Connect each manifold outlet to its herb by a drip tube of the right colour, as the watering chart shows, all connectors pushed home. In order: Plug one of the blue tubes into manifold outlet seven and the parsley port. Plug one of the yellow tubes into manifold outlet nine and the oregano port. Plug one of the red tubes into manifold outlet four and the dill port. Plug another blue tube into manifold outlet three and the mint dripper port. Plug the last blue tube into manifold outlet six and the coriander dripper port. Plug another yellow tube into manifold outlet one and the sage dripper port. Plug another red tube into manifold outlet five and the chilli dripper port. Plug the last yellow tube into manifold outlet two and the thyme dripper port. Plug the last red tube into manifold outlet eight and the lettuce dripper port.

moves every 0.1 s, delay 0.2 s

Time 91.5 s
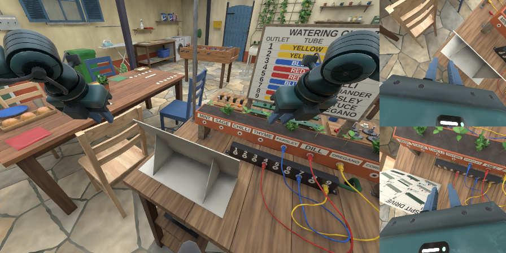C536 R568561337501586551600500499025e625513260 L443561338501587550600500499025e382524268 E500535

hold
hold
L500500500
hold
hold
L505501500499497498520
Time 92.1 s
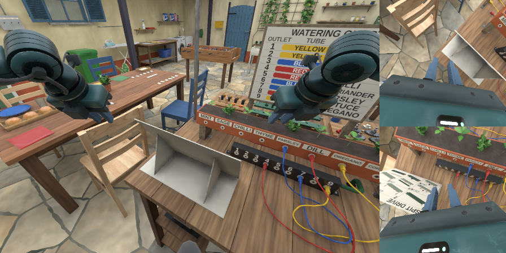C536 R568561337500586551600500500025e625513261 L443561338501587550600500499025e382524268 E500535

L512503500499494495500
L522505500498490491500
L531507501497485487500
L539510501495481484500
L545511501495478481500
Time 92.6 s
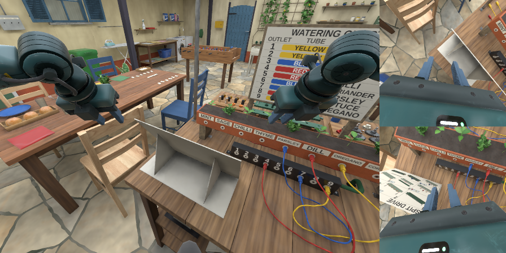C536 R568561337500586551600500499025e625513261 L449562338504588548599491510045e384524271 E500535

L547511501495476480500e522496524
L548510502495476480500e523496523
L547511502494477480500
L546510502494477480500
L542509501495479482500
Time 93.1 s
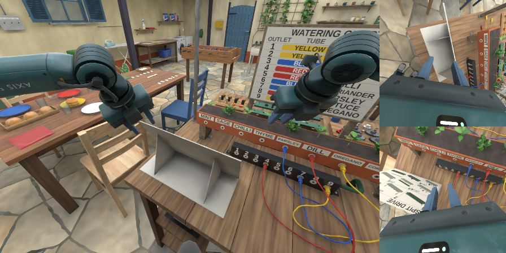C536 R568561337500586551600500499025e625513261 L472568339515589543579463549045e395522283 E500535

L536507501496482485500
L526505501498487488500
L517503501499491492500
L508502500499496496500
hold
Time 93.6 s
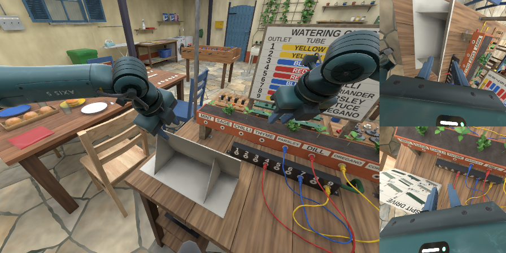C536 R568561337500586551600500499025e625513261 L491571340525587543548450573045e405524292 E500535

hold
hold
L501505502
L503511505
L505518509e506504505
L506522511
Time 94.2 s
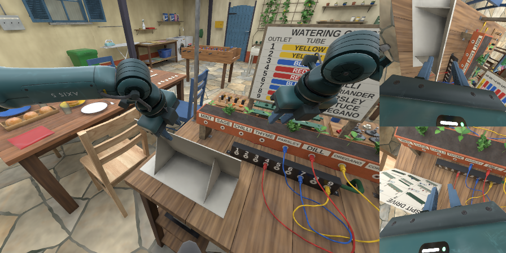C536 R568561337500586551600500500025e625513261 L492572340526587543545450574045e407525293 E500535

L507524512
L507523511
L506519509
L504513507
L502507504
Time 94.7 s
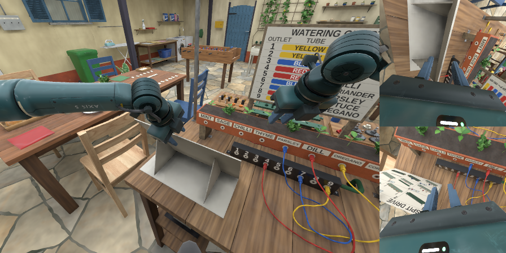C536 R568561337500586551600500499025e625513261 L495583345526587542545450574045e411529297 E500535

hold
hold
L500500499500499500460
L500500500500499500460
L500500500500500500460
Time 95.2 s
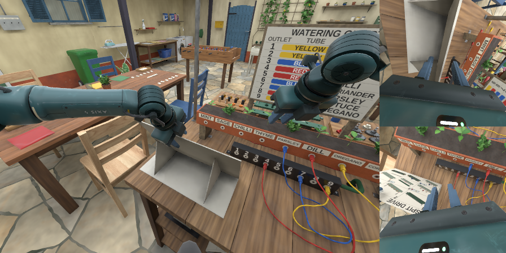C536 R568561337500586551600500500025e625513261 L496587347526587543545450574045e412531298 E500535

L500500500500500500465
hold
hold
hold
hold
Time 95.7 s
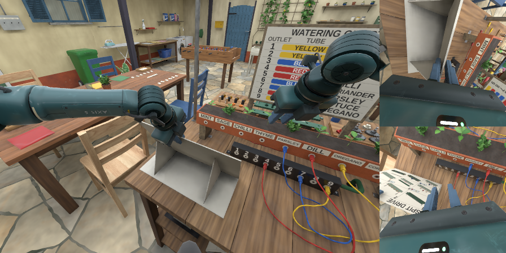C536 R568561337500586551600500500025e625513261 L496587347526587543544450574008e413531298 E500535

hold
hold
L498500497
L496500494
L493499488500501501500
L491499484
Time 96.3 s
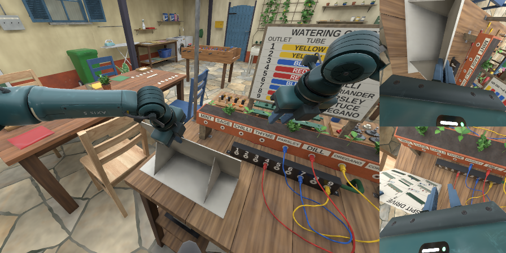C536 R568561337500586551600500500025e625513261 L496587346526586543544450574003e412531298 E500535

L489499482
L489498482
L492498486
L495499491
L498500496
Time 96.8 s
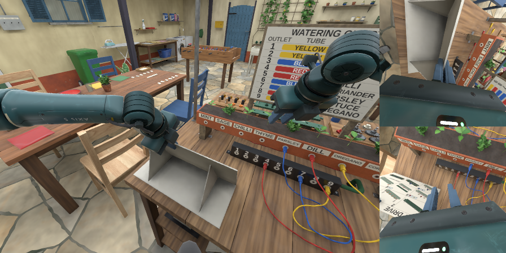C536 R568561337500586551600500500025e625513261 L491587338525587543545450574003e406531294 E500535

hold
hold
L500499500500501500522
hold
hold
hold
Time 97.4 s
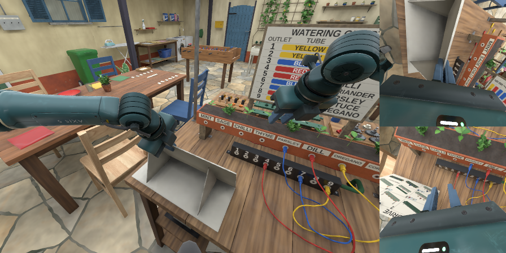C536 R568561337500586551600500500025e625513261 L490587337526587543545450574006e404531293 E500535

hold
hold
L500500499
L499496497
L497491495
L495483492
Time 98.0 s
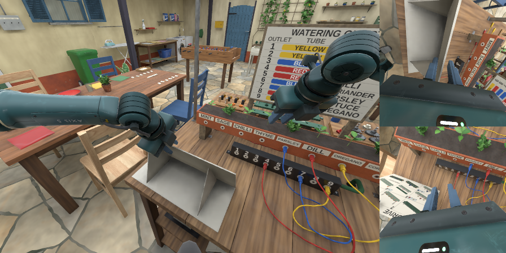C536 R568561337500586551600500500025e625513261 L490586336526587543546450574025e404531293 E500535

L492476489
L489470485501502502500
L485468483501505504500e487482484
L480469482502509508500e485483482
L474471482503514512500e484486480
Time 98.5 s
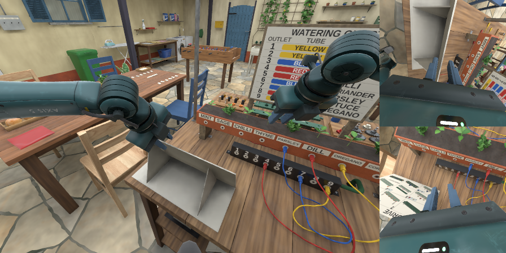C536 R568561337500586551600500500025e625513261 L486575331525587543548450572025e400527289 E500535

L469473483504518516500e483487478
L466475483505521518500e482489476
L465476483505523520500
L464476483505524521500
L464476483505524521500
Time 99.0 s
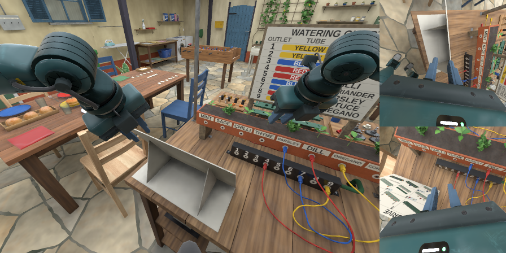C536 R568561337500586551600500500025e625514261 L471561321516589543578462550025e392519278 E500535

L464476483505524521500
L468478485505521519500
L473481488504518516500
L480486492503513511500
L487491495502508508500
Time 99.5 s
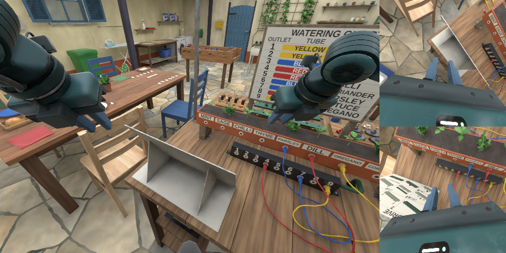C536 R568561337500586551600500500025e625514261 L454549313503588548599491510025e383519266 E500535

L494496497501504504500
hold
hold
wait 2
B499499500
B498497500
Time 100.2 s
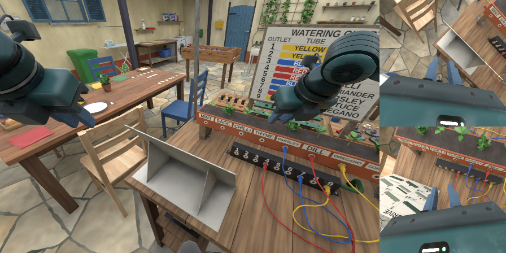C536 R568561337500586551600500500025e625513261 L449546311500586550600500499025e380520261 E500535

B497495500
B496493501
B495492501
B494490501
B493489501
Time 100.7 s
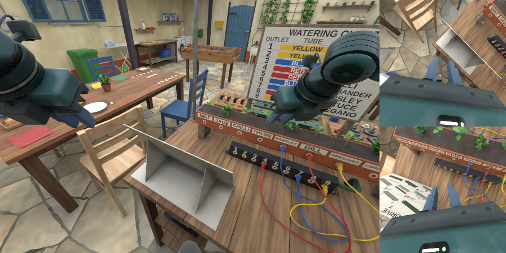C536 R568561337500586551600500500025e625513261 L449546311500586550600500500025e380520262 E500535

B491487501
B490486501
B490484502
B489483502
B488481502
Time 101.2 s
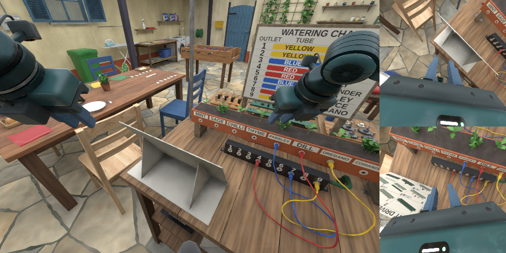C536 R568561337500586551600500500025e624514262 L449546311500586550600500500025e380520262 E500535

B487480502
B486478502
B485477502
B484475502
B483474503
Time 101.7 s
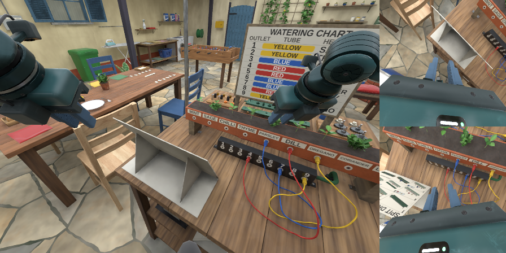C536 R568561337500586551600500500025e624513262 L449546311500586550600500500025e379520262 E500535

B482473503
B482472503
B481470503
B480469503
B479468503
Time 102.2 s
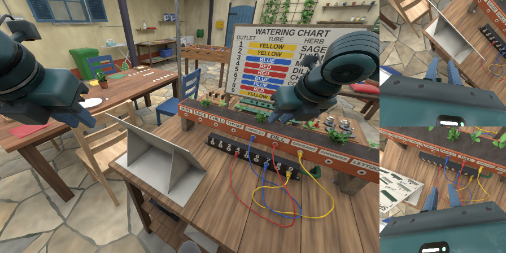C536 R568561337500586551600500500025e624514262 L449546311500586550600500500025e379520262 E500535

B479467503
B478466503
B477465503
B476464503
B476463504
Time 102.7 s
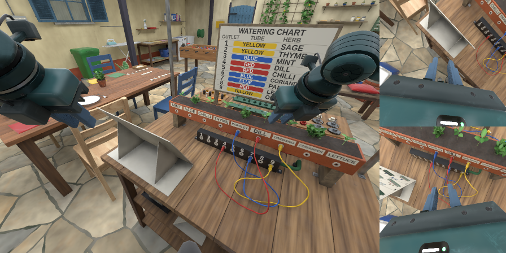C536 R568561337500586551600500500025e623513262 L449546311500586550600500500025e379520263 E500535

B476462504
B476461504
B475461504
B474460504
B473460504
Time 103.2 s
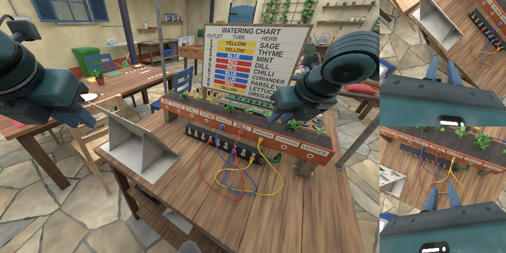C536 R568561337500586551600500500025e623513262 L449546311500586550600500500025e378520263 E500535

B473459504
B473458504
B473458504
B473458504
B473457504
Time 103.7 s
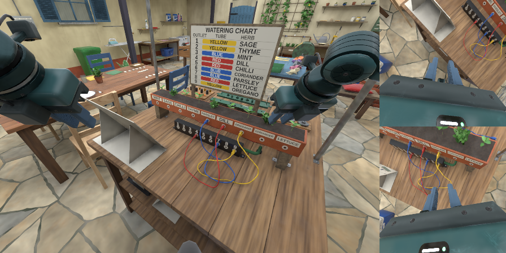C536 R568561337500586551600500500025e623513262 L449546311500586550600500500025e378520263 E500535

B473457504
B472457504
B472457504
B472457504
B472457504
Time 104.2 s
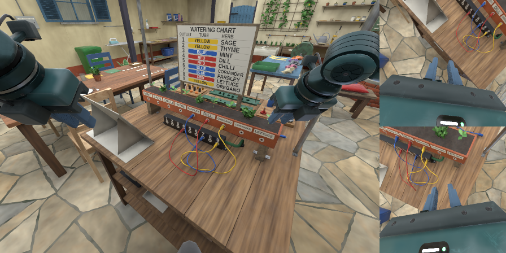C536 R568561337500586551600500500025e623513262 L449546311500586550600500500025e378520263 E500535

B472457504
B473457504
B473457504
B473457504
B472458504
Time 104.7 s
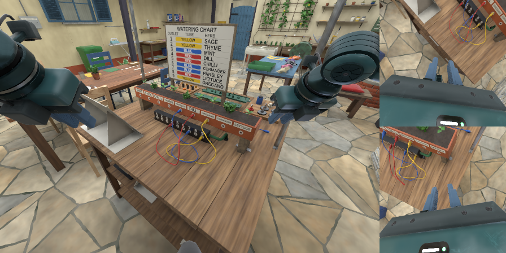C536 R568561337500586551600500500025e623514262 L449546311500586550600500500025e378520263 E500535

B473458504
B473459504
B474459504
B474460504
B475460504
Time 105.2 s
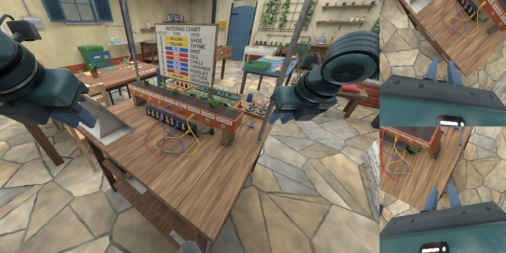C536 R568561337500586551600500500025e623514262 L449546311500586550600500500025e378520263 E500535

B475461504
B475462504
B476463504
B477464504
B477464503
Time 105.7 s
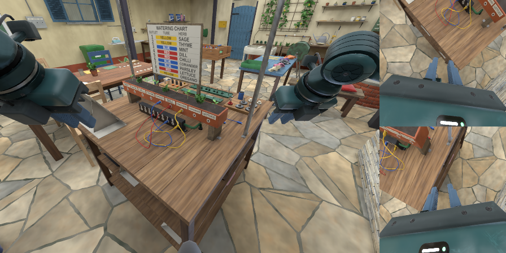C536 R568561337500586551600500500025e623513262 L449546311500586550600500500025e378520263 E500535

B477465503
B478466503
B479468503
B480469503
B481470503
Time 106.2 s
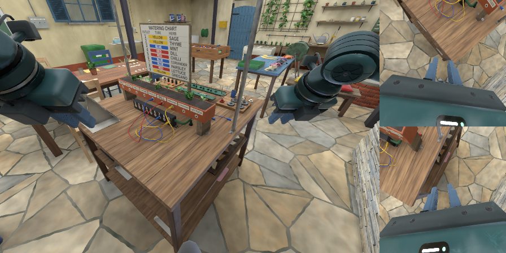C536 R568561337500586551600500500025e623514262 L449546311500586550600500500025e378520263 E500535

B481471503
B482472503
B483473503
B484474503
B484476502
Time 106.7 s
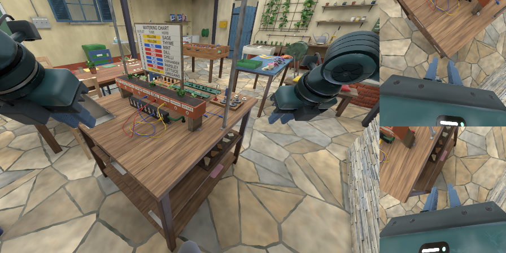C536 R568561337500586551600500500025e624514262 L449546311500586550600500500025e379520262 E500535

B485478502
B486479502
B488480502
B489482502
B489484501
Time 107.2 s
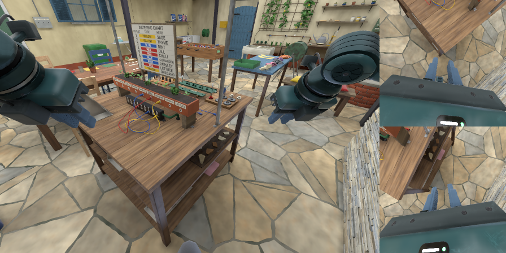C536 R568561337500586551600500500025e624514262 L449546311500586550600500500025e379520262 E500535

B490485501
B491486501
B492488502
L500500501 B493490501
B495491501
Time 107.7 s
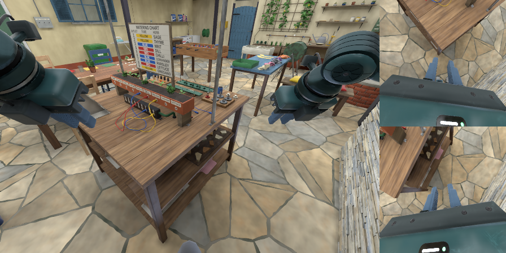C536 R568561337500586551600500500025e624514261 L449546311500586550600500500025e380520262 E500535

B496493501
B496494501
B497496500
hold
hold
